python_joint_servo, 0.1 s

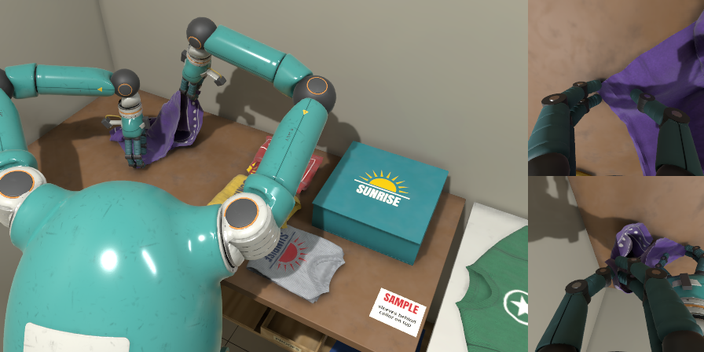R joints 136 52 -71 93 94 -81 -87, 579 10 188, 35 27 -90, -90 36 -24, 0, tips 0 -5 147, 12 7 148, -12 5 147. L joints 131 70 -91 113 -74 81 75, 475 154 20, -4 -1 -100, 99 11 -4, 40, tips 0 29 146, 12 -28 147, -12 -28 147. Torso joints 308. Base. Camera -488 -357 897, 73 12 -68, 16 -99 0
right.servo_j([2.380, 0.906, -1.236, 1.616, 1.646, -1.418, -1.520])
right.gripper.move(0.000)
right.move_thumb(0.000, -0.005, 0.147)
right.move_index(0.012, 0.007, 0.148)
right.move_middle(-0.012, 0.005, 0.147)
left.servo_j([2.286, 1.223, -1.593, 1.969, -1.299, 1.406, 1.305])
left.gripper.move(0.040)
left.move_thumb(0.000, 0.029, 0.146)
left.move_index(0.012, -0.028, 0.147)
left.move_middle(-0.012, -0.028, 0.147)
torso.move(0.308)
base.move(0.000, 0.000, 0.000)

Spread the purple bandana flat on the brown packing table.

right.gripper.move(0.001)
right.move_thumb(0.000, 0.013, 0.137)
right.move_index(0.012, -0.010, 0.140)
right.move_middle(-0.012, -0.007, 0.141)
left.servo_j([2.285, 1.222, -1.593, 1.969, -1.301, 1.405, 1.306])
left.move_thumb(0.000, 0.030, 0.146)
left.move_index(0.012, -0.029, 0.146)
left.move_middle(-0.012, -0.029, 0.147)
